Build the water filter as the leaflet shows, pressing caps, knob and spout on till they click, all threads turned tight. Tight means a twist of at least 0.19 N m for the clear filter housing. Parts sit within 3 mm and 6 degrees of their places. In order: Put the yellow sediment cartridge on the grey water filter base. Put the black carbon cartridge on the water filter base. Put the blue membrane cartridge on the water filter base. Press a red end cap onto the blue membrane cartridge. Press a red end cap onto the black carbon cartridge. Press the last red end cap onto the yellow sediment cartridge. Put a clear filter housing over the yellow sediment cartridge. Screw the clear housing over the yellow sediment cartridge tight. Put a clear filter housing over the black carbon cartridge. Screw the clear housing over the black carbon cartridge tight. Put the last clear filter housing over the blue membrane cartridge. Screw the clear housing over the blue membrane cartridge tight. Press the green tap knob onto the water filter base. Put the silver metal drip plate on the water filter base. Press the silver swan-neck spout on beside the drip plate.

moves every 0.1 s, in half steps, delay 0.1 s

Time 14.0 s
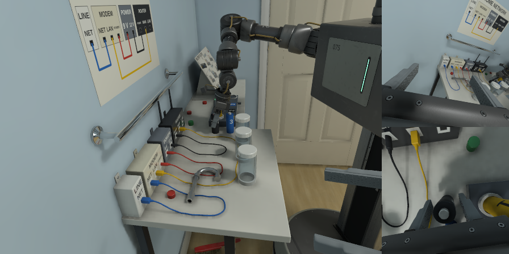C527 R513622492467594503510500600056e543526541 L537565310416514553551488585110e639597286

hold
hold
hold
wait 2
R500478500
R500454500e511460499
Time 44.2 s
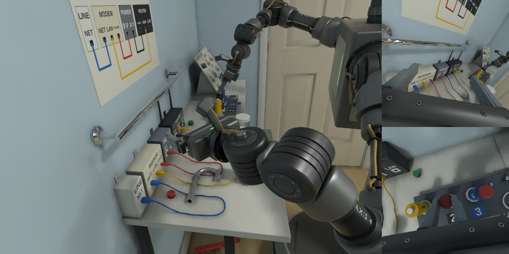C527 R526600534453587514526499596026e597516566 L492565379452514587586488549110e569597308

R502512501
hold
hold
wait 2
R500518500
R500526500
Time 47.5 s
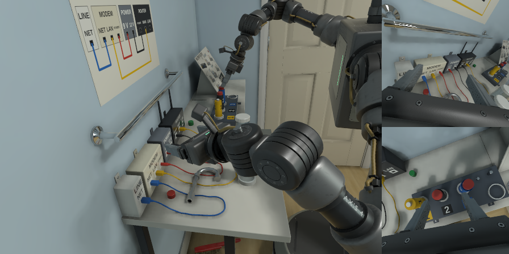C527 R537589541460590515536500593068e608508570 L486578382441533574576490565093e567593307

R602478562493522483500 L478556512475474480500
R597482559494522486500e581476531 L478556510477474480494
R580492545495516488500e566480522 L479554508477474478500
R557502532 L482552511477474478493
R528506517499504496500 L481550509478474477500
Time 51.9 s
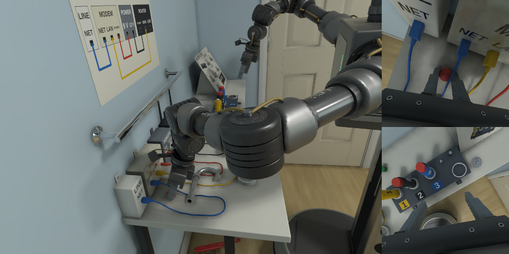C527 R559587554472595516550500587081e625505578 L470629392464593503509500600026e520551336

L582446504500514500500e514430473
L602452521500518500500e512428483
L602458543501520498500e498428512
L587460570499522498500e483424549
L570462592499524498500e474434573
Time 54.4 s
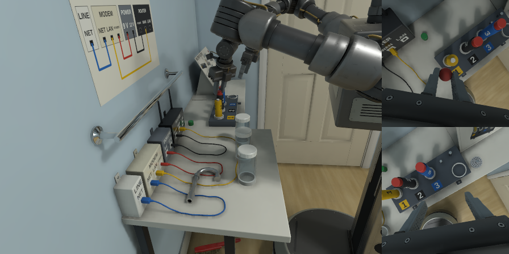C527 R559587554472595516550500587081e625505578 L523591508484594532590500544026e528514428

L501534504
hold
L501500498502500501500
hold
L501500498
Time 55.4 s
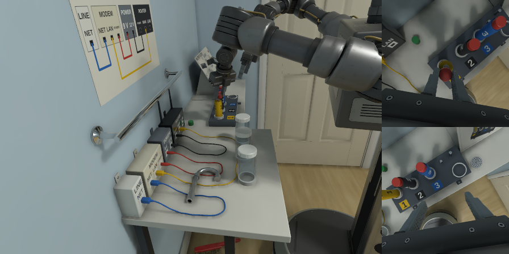C527 R559587554472595516550500587081e625505578 L522597512485593532591500542026e529518431

L496522505
L499522498
L499516498
L500512500
hold
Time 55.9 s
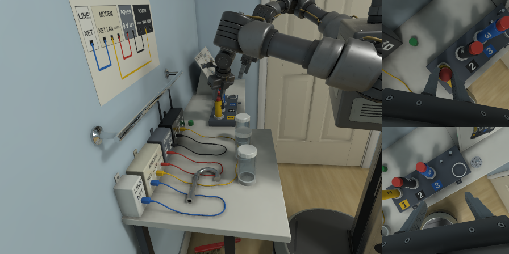C527 R559587554472595516550500587081e625505578 L521601514485593533591500542026e528521432

hold
hold
L500510500
L500516500
L500522500
L499526502
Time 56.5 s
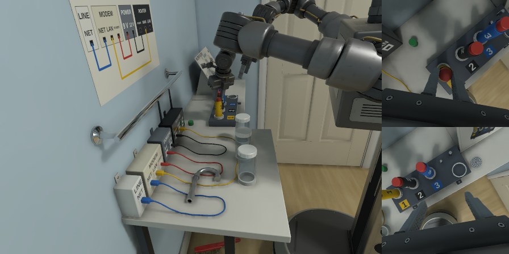C527 R559586554472595517550500587081e625505578 L521601514484593533591500543026e528521432

hold
hold
L498516501
L498506501
L500496500
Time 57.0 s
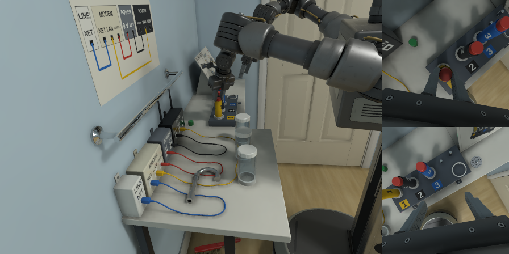C527 R559587554472595516550500587081e625505578 L521601514484593533591500542026e528521431

L500488500e508484502
hold
L501490498
hold
hold
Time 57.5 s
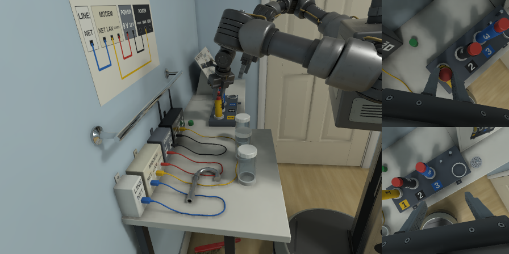C527 R559586554472595516550500587081e625505578 L521600514485593533591500542026e529519432

hold
L501506498
L501512498500500500517
hold
hold
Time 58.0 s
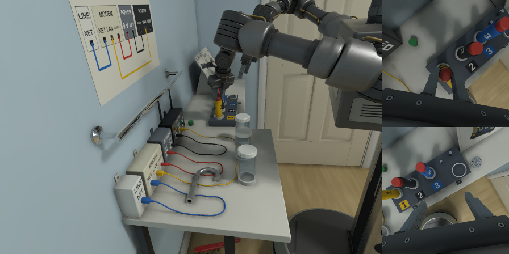C527 R559587554472595516550500587081e625505578 L521601514485593533591500542041e528520432

L500500500
hold
hold
hold
L500476500500498500500
L499450496500496500500
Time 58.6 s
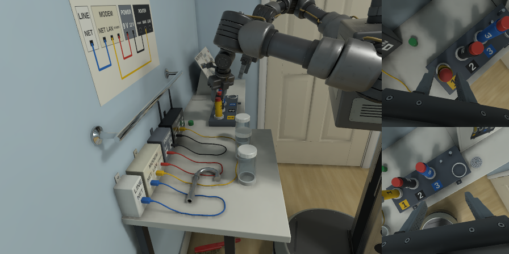C527 R559587554472595516550500587081e625505578 L521601514485593533591500542043e529519432

L494424477500490500500
L488420450498484499500
L478436420498478499500
L473460402498476499500
L469480390498476499500
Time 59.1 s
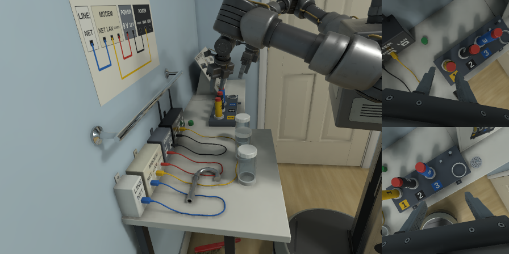C527 R559587554472595516550500587081e625505578 L519585503481594530585500553043e526509420

L470488386499474498500e468480407
L470494384499474498500
L472496387498472499500
L470498386498472499500e491474412
L470496386498472499503e498470411
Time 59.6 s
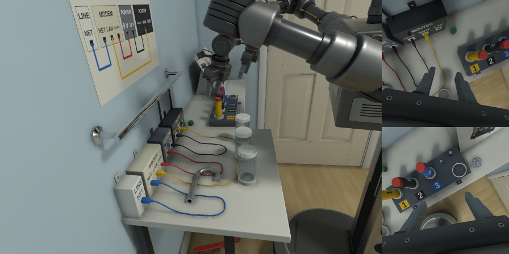C527 R559587554472595516550500587081e625505578 L512583475476594525571500571043e520504397

L472496387499472498500e498478410
L472496387499472498500
L472496387498474499500e505486409
L470496386498474499500e513480410
L472496387498474499500e515486410
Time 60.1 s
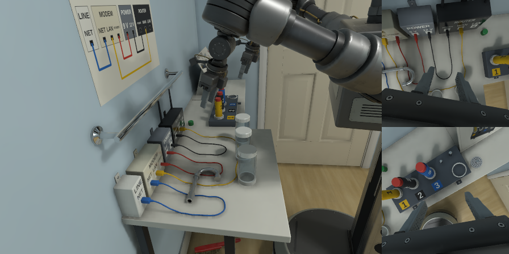C527 R559587554472595516550500587081e625505578 L504582447471594518553500585046e521500374

L473498389499476498500e511500407
L473504389499478498500
L473512396498480499500
L480524423498484499500
L490530457
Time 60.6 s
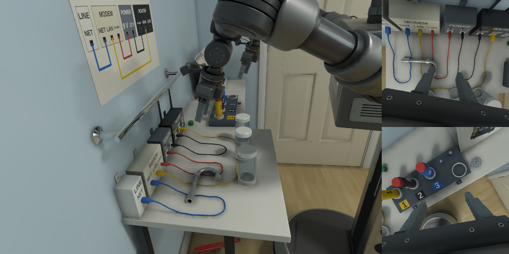C527 R559587554472595516550500587081e625505578 L498583420470595512535500594046e523503353

L496522484500496500500
L499510498
hold
hold
hold
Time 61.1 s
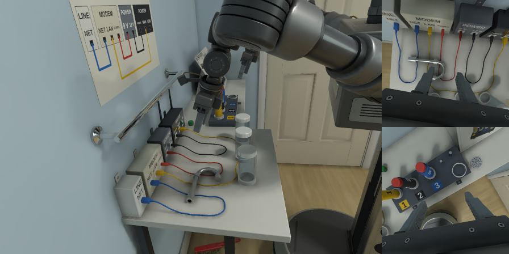C527 R559587554472595516550500587081e625505578 L497587417469595511533500595046e523505351

R500496500 L500496500
R500486500e502482499 L500486500e502482501
R500470500e502466499 L500470500e502466501
R501454498e502454499 L502454501e502454501
R502448499e502454499 L502446501e502452501
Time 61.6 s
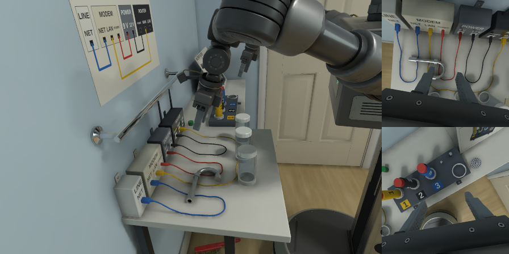C527 R559583554472595516550500587081e625500577 L497583417469595511533500595046e523500352

R500446500e504452499 L500446500e502452499
R500456500e502456501 L500456500e500456500
R500460500e499458502 L500460500e498458499
R500458500e499456502 L500456500e498456499
R500454500e502454501 L500452500e500454500
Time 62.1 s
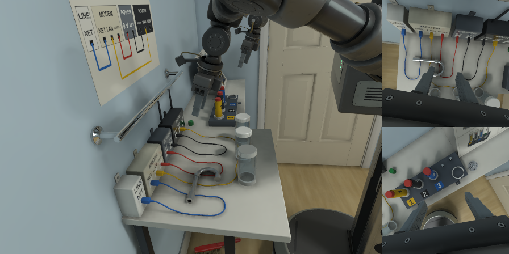C527 R559571554472595516550500587081e626489577 L497571417469595511533500594046e523488351

R500454500e502454501 L500454500e500454500
R500456500e500456500 L501456498e500456500
R500456500e500456500 L500458500e500456500
R500464500e499460502 L500464500e498460501
R500478500e497472503 L500478500e495472503
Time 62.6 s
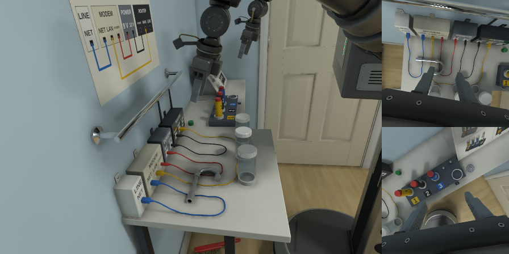C527 R559560554472595516550500587081e626478577 L497560417469595511533500595046e524478351

hold
hold
hold
hold
hold
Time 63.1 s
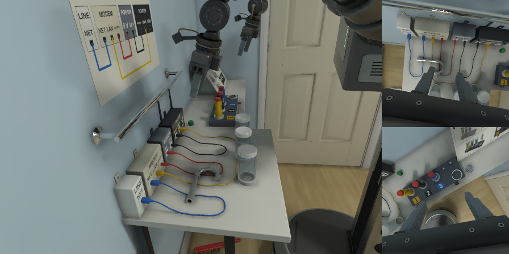C527 R559558554472595516550500587081e625476578 L497558417469595511533500595046e523476352

hold
B500500507
B500500519
L501500498 B500500534
R497498495 B500500546
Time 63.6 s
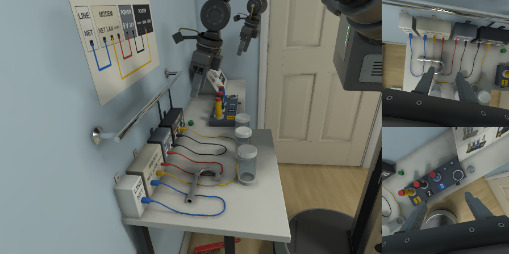C527 R555558552471595515547500588081e618476577 L498558413469595510530500596046e527476346

L500500494 B500500558
R497498495 L500500494 B500500567
B500500574
R501500498 B500500579
B500500579
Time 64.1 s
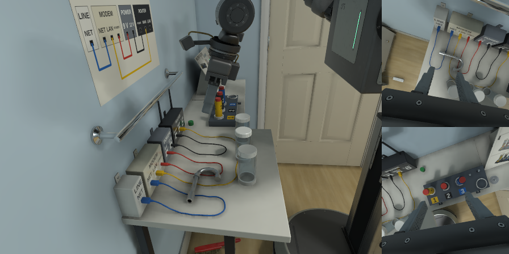C527 R530558528469595509526500597081e584476565 L506558379468595503507500600046e551476319

B500500579
B500500575
B500500568
B500500560
B500500549
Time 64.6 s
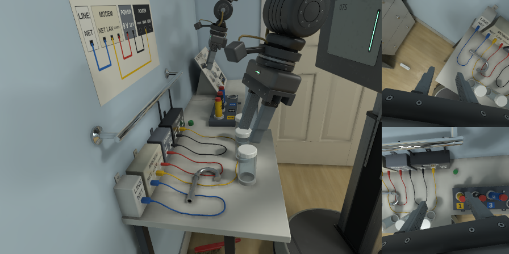C527 R509558493468595500499499600081e552476545 L525558344468595494481500598046e583476299

B500500537
R501500504 L499500504 B500500523
hold
R500500506 L498498506
hold
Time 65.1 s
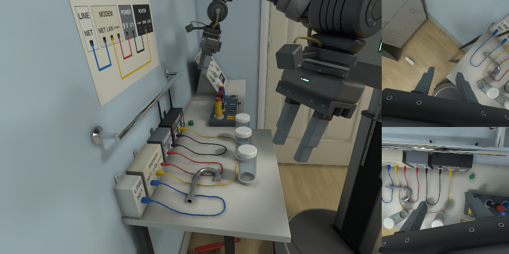C527 R504558480468595497490499599081e544476538 L534558332469595491472499596046e593476295

L499498502
hold
hold
hold
hold
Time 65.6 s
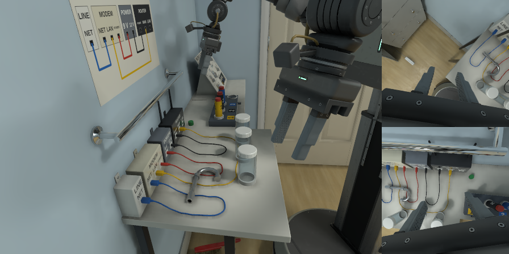C527 R504558481468595497490500600081e545476538 L533558333469595491472500596046e592476295

R501502498
R508510480501496498500
R516522455501490496500
R526536427500484492500
R532544409501480490500
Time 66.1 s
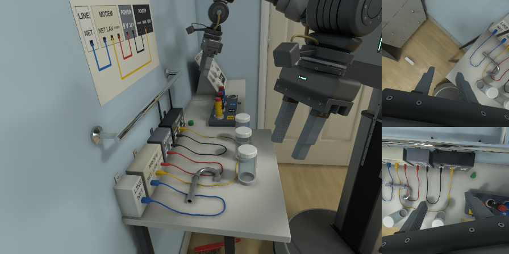C527 R506561476469595496486499599081e541477532 L533558333469595491472500596046e592476295

R535550400502476488500
R535550400503474489500e458514406
R537550400504472487500e463514403
R538548401504472487500
R538550403504470487500
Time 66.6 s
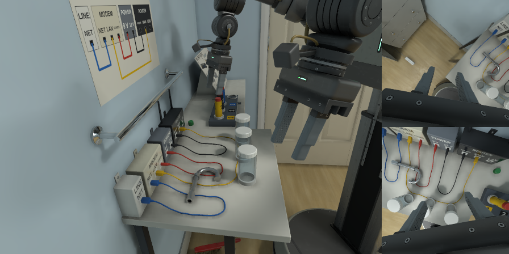C527 R515573452481598494466499594081e531481509 L533558333469595491472500596046e592476295

R537550400504470487500
R533550404505472489500
R536548402505472489500
R538550403505472489500
R536548402505474489500e503534388
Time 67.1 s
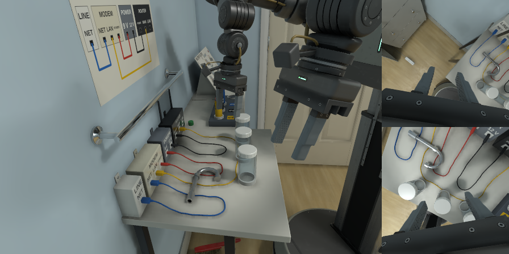C527 R524585428493600495444500583081e526491483 L533558333469595491472500596046e592476295

R533550404507476492500
R532546409506478494500
R528540429504484495500
R517530451501492496500
R509518478
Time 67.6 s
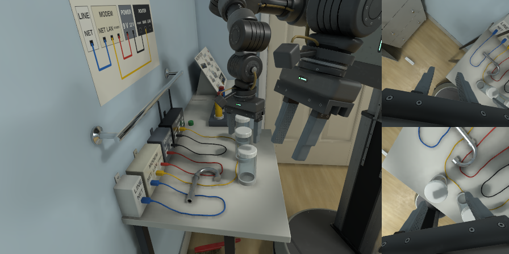C527 R532597406500600500430500571081e530499460 L533558333469595491472500596046e592476295

R502506494500500500500
R499500502
hold
hold
R501518496
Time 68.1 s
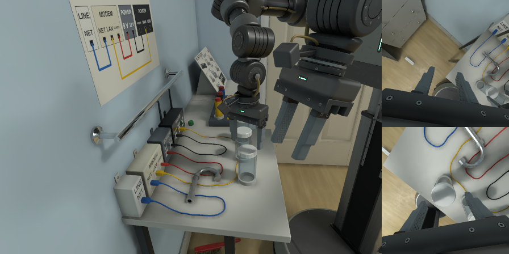C527 R533598405500600500430500571081e530500459 L533558333469595491472500596046e592476295

R502536492
R504546495
R501540498
R500526500
hold
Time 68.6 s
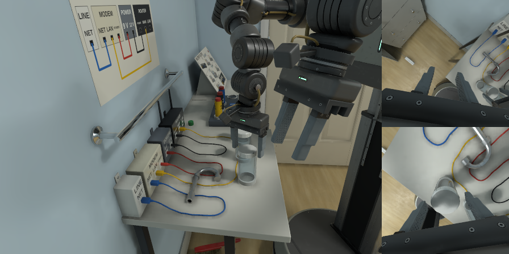C527 R533606404500600500430500571081e530506456 L533558333469595491472500596046e592476295

hold
hold
R500500500500500500472
hold
hold
hold
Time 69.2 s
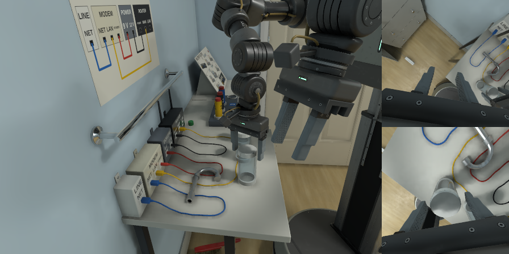C527 R533607404500600500430500571067e530506456 L533558333469595491472500596046e592476295

hold
hold
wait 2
R500472500
R500440500500498500500
R499406502500490500500
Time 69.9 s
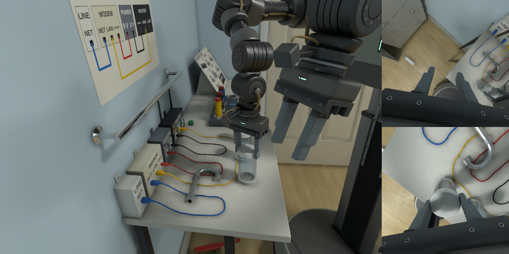C527 R533604403500600500430500571057e530503457 L533558333469595491472500596046e592476295

R502388507500480500500e513410521
R500380521500472500500e515400534
R497386539500470500500
R493402565500468500500
R492422588501466498500
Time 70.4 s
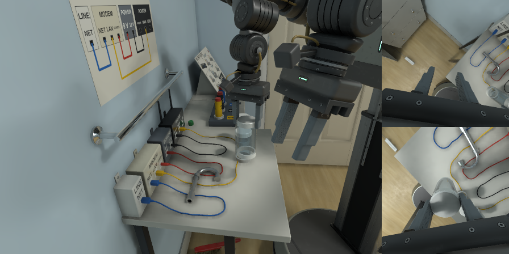C527 R532577408499600500417500556057e533481468 L534558333469595491472500596046e592476295

R491448606501464498500
R489468618502462499500
R488482624502460501500
R490488622500460500500e511480614
R490490622500460500500
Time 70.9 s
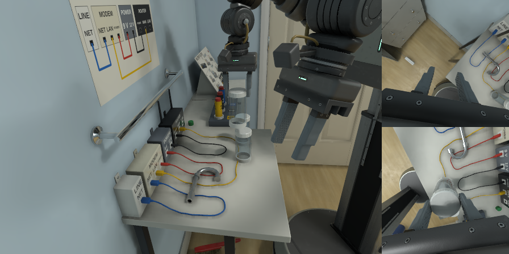C527 R530567435500600500404500527057e533473495 L533558333469595491472500596046e592476295

R490488622501460498500
R490488622502460499500
R488490622502460501500
R490490622502460501500e542496611
R490488622502462501500
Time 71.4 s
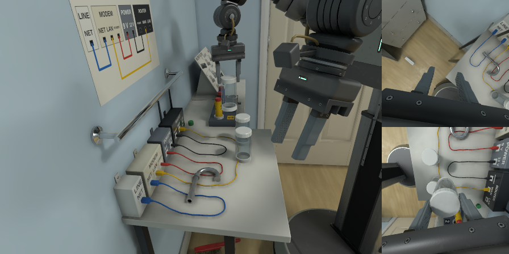C527 R527565466500600500400500493057e540472524 L533558333469595491472500596046e593476295

R490488622502462501500
R490490622500462500500
R488492622500464500500
R488494622502466501500e558520584
R489506620502468501500e555524575
